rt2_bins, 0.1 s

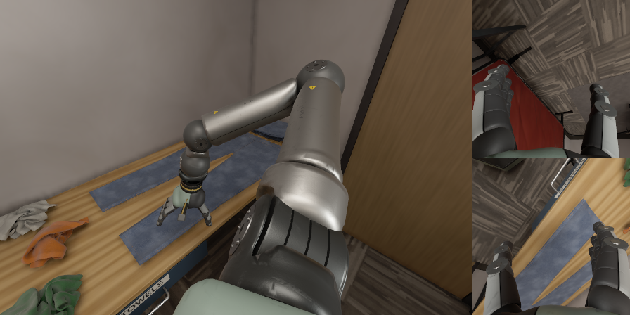R 371 -451 988, 24 5 -97, 92 32 24, 126, tips 0 -75 145, 23 74 147, 0 74 147, -23 74 147. L 412 361 967, 20 -3 -98, -51 85 -13, 126, tips 0 76 145, 23 -74 147, 0 -74 147, -23 -74 147. Base. Head -72 34. Camera 81 -84 1524, 26 -78 -56, -95 -31 0

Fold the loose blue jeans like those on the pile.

0 128 127 126 129 127 123 0 128 128 128 128 128 128 128 128 128 128 128 128 127 134 127 125 127 142 0 128 128 128 128 128 128 128 128 128 128 128 128 128 128 128 128 128
